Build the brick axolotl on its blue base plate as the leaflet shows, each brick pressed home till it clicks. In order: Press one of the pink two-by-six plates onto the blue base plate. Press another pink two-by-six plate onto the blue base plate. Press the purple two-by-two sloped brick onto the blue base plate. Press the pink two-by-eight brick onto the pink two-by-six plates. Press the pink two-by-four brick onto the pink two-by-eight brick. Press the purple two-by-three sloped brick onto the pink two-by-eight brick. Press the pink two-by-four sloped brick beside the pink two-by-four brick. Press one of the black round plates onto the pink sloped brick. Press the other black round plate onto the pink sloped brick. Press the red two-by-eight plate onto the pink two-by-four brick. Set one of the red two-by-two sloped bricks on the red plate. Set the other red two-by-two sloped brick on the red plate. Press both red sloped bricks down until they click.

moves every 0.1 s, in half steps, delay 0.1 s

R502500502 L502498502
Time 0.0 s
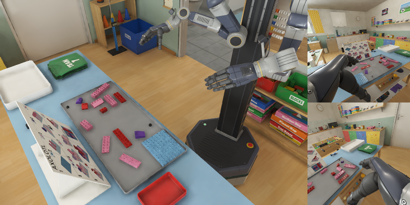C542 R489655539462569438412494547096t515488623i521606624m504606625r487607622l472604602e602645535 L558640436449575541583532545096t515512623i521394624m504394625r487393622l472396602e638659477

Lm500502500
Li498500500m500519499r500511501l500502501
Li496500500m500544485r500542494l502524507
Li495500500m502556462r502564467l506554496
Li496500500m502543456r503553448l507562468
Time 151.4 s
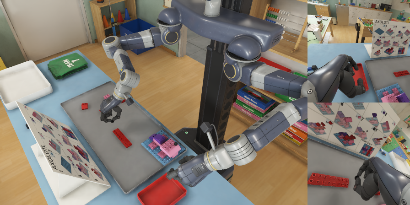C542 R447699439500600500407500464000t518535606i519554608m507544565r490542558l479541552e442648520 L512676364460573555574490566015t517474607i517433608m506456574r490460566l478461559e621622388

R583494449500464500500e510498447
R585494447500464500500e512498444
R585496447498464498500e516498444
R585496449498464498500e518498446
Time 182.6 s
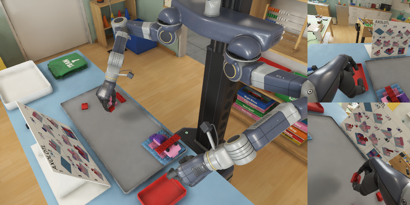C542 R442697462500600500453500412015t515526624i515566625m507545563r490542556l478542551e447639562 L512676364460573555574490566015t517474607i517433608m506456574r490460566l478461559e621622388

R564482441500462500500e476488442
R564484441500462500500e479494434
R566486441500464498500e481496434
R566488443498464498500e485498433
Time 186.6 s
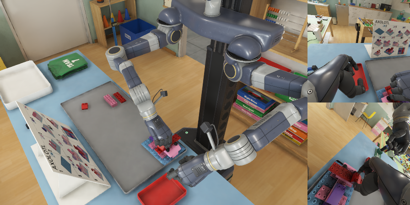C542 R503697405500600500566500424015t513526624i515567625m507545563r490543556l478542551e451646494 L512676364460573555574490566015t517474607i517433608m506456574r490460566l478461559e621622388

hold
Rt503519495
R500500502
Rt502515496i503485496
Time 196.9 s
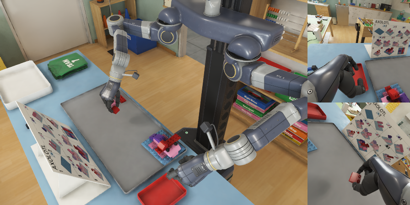C542 R446693456499600501450500414015t515525624i516566625m507545563r490542556l478542551e444633557 L512676364460573555574490566015t517474607i517433608m506456574r490460566l478461559e621622388

R570490458500464498500e487498457
R568492459498464500500e489498453
R568492461498464500500
R568494461500464500500
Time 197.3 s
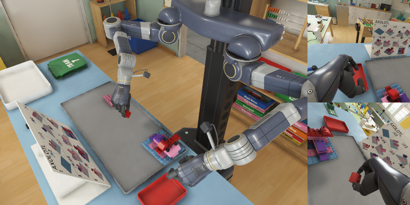C542 R464691445499600500479500402015t515525624i516566625m507545563r490542556l478542551e441632545 L512676364460573555574490566015t517474607i517433608m506456574r490460566l478461559e621622388

R568494461500464500500
R568494461500464498500e496500440 Le496500498
R568494461500464498500e499498436
R570494458498464500500e499504438
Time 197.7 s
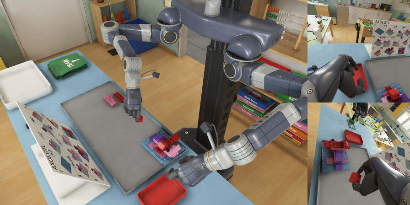C542 R477690437500600501503501400015t515525624i516566625m507545563r490542556l478542551e440632535 L512676364460573555574490566015t517474607i517433608m506456574r490460566l478461559e621622388

R568494461498464500500e503508433
R568496461500464500500e507510431
R568498461500464500500e510508428
R570498460500464498500e515510430
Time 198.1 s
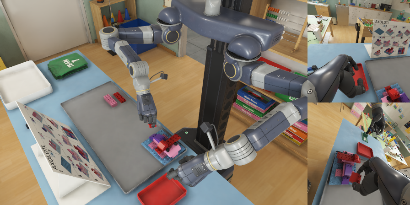C542 R494689427499600500534501406015t515525624i516566625m507545563r490542556l478542551e442633516 L512676364460573555574490566015t517474607i517433608m506456574r490460566l478461559e621622388

R566498461500466498500
R564500463500468500500t503520494i502482494r500501499
R557500470498470500500
R546500475498476500500
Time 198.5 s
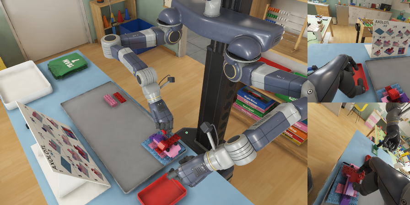C542 R507689419499600501554501416015t516525624i515566625m507545563r490542556l478542551e445636504 L512676364460573555574490566015t517474607i517433608m506456574r490460566l478461559e621622388

R532504482500482500500
R521504490500488500500e510504481
R512502497
hold
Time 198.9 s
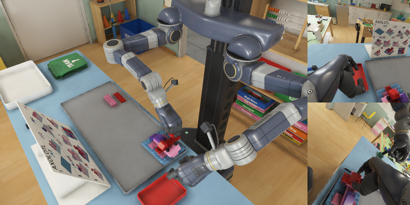C542 R513690415499600500564501423015t516526624i515566625m507545563r490543556l478542551e449638496 L512676364460573555574490566015t517474607i517433608m506456574r490460566l478461559e621621388

hold
R500498502498500498500
hold
R500500502500500500500
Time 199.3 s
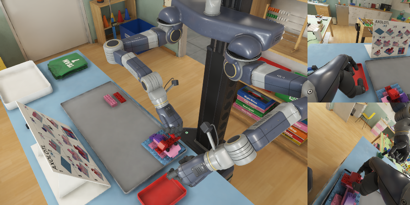C542 R514690415500600500564500423015t516526624i515566625m507545563r490543556l478542551e449638496 L512676364460573555574490566015t517474607i517433608m506456574r490460566l478461559e621621388

R498500502500496500500t501519495
R498504502500490500500
R498510504500492500500
R500516504500496500500
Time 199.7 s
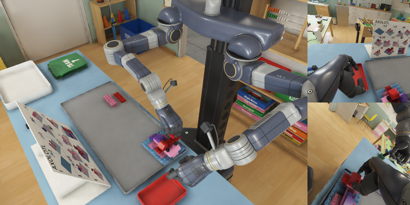C542 R513691415500600500567500426015t516525624i515566625m507545563r490543556l478542551e449639496 L512676364460573555574490566015t517474607i517433608m506456574r490460566l478461559e621621388

R500520502
R500522502
R500518504
R500510504
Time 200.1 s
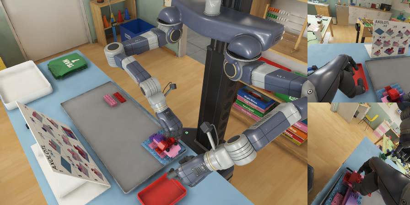C542 R513696415500600500568500427015t516525624i515566625m507545563r490543556l478542551e450642496 L512676364460573555574490566015t517474607i517433608m506456574r490460566l478461559e621621388

R500502502
R500500502
R500502502
Rt500519494
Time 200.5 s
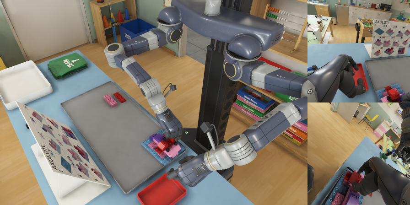C542 R513697415500600500568500427015t516525624i515566625m507545563r490543556l478542551e450643496 L512676364460573555574490566015t517474607i517433608m506456574r490460566l478461559e621621388

R500502502
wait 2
Rt500515496i502486496
Rt500505499i501495499
R500500502t500499500i500501500
Rt500498500i500502500
Rt500497500i500503500
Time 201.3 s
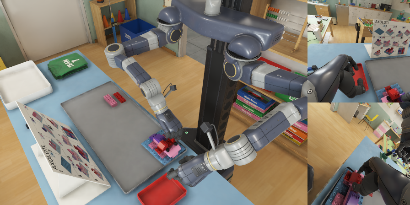C542 R513697415500600500568500427017t516524624i515567625m507545563r490543556l478542551e450643496 L512676364460573555574490566015t517474607i517433608m506456574r490460566l478461559e621621388

Rt500496500i500504500
Rt500495500i500506500m500499505r500500503l501498502
Rt499497500m500498507r500499504l500499503
Rm500498508r500498507l501498506
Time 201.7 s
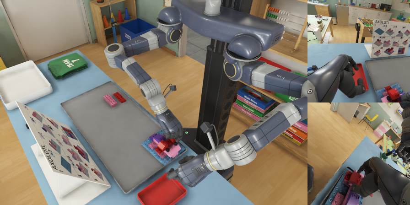C542 R513697415500600500568500427024t516519624i515573625m507544565r490543557l479541552e450644496 L512676364460573555574490566015t517474607i517433608m506456574r490460566l478461559e621621388

Rm499500506r500499504l500499505
Ri500501500m499501504r500500504l500500503
Rr500500502l500500502
Rr500500502l500500502
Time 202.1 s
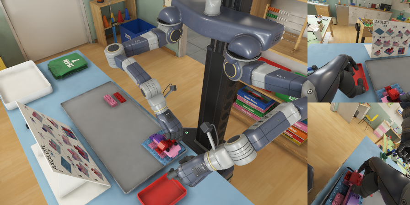C542 R513697415500600500568500427026t515519624i515575625m506543573r490541564l478540558e450644496 L512676364460573555574490566015t517474607i517433608m506456574r490460566l478461559e621621388

Rm500500501r500500502
Rr500500502
Rr500499501l501499501
Rr500499501
hold
hold
R500498504
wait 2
R498488504500502500500t500495500i500504500e498486498
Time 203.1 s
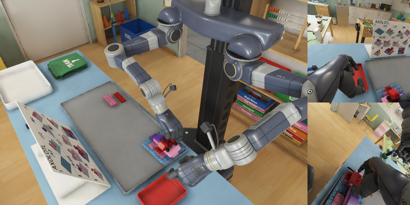C542 R513697415500600500568500427026t515519624i515576625m506543574r490540566l479539560e450643496 L512676364460573555574490566015t517474607i517433608m506456574r490460566l478461559e621621388

R498478504500506500500
R498476502500516500500
R498480500500526500500
R498484498500532500500
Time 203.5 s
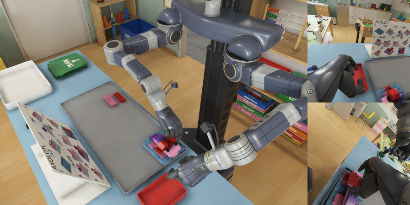C542 R513693415500600500559500419032t515514624i515579625m506543574r490540566l479539560e449638496 L512676364460573555574490567015t517474607i517433608m506456574r490460566l478461559e621622388

R498486498498534500500
R496488498498536500500e502470496
R496490500500536500500e502472496
R498492500500536500500e507476489
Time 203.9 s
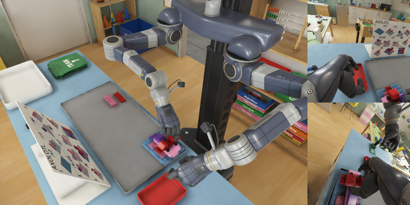C542 R512690414500600500538500408033t515514624i515579625m506543574r490540566l479539560e449634496 L512676364460573555574490566015t517474607i517433608m506456574r490460566l478461559e621622388

R496494498500536500500
R496494498500536500500
R496494500500536500500
R496494500500536500500
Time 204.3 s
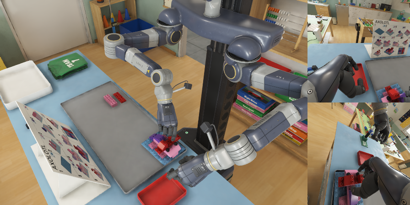C542 R511689413500600500509500400033t515514624i515579625m506543574r490540566l479539560e451629493 L512676364460573555574490566015t517474607i517433608m506456574r490460566l478461559e621622388

R496496498500536500500
R498496498500536500500
R496496498500536502500e516490476
R496498498500536502500
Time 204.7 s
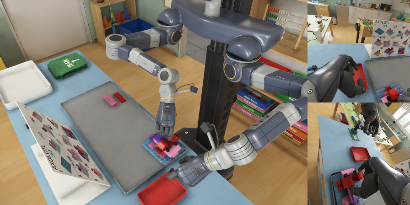C542 R510688412500600500484500401033t515514624i515579625m506543574r490540566l479539560e453629490 L512676364460573555574490566015t517474607i517433608m506456574r490460566l478461559e621622388

R496498500500536500500
R496500500500536500500e521496474
R496500500500536500500
R498500498500534500500
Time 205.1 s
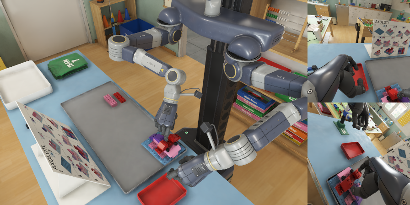C542 R509688412500600500458500409033t515514624i515579625m506543574r490540566l479539560e457627484 L512676364460573555574490566015t517474607i517433608m506456574r490460566l478461559e621622388

R498500498500534500500
R496500500500534502500
R496502500500532502500e526498475
R498504500500526500500
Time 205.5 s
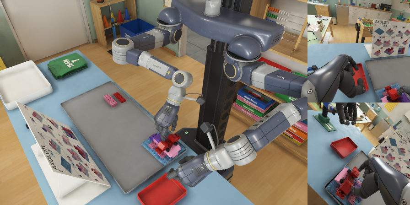C542 R508689411500600500433500425033t515514624i515579625m506543574r490540566l479539560e463628478 L512676364460573555574490566015t517474607i517433608m506456574r490460566l478461559e621622388

R498504500500520500500
R498504502500516500500
R500506502500510500500
hold
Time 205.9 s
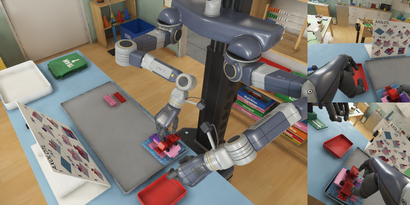C542 R508690411500600500425500434033t515514624i515579625m506543574r490540566l479539560e466629475 L512676364460573555574490566015t517474607i517433608m506456574r490460566l478461559e621622388

hold
hold
R500508502
R500516500
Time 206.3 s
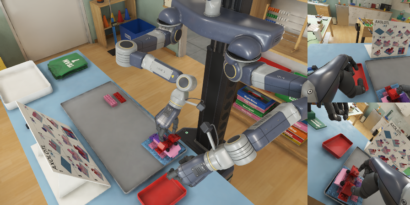C542 R508691410500600500425500434033t515514624i515579625m506543574r490540566l479539560e466629475 L512676364460573555574490566015t517474607i517433608m506456574r490460566l478461559e621622388

R500516500
R500512502
R502512504
R502512504
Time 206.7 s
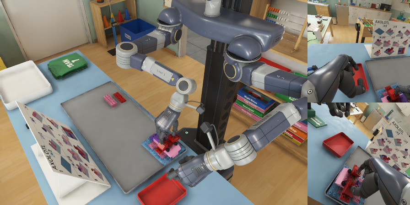C542 R508694410500600500425500434033t515514624i515580625m506543574r490540566l479539560e466631475 L512676364460573555574490566015t517474607i517433608m506456574r490460566l478461559e621622388

R500512504
R500518504t500500501e500500500
R500522504i501500501e502506498
R500526504t501501501e502512498
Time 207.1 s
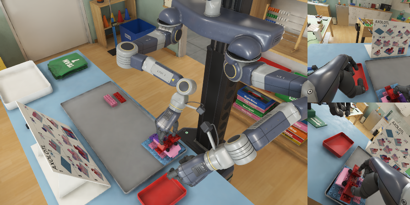C542 R508695410499600499425499434033t514513624i514580625m506543574r490540566l479539560e466631475 L512676364460573555574490566015t517474607i517433608m506456574r490460566l478461559e621622388

R500530504
R501534506i501499501
R501536506
R501540506502500500500t503503501i501497501
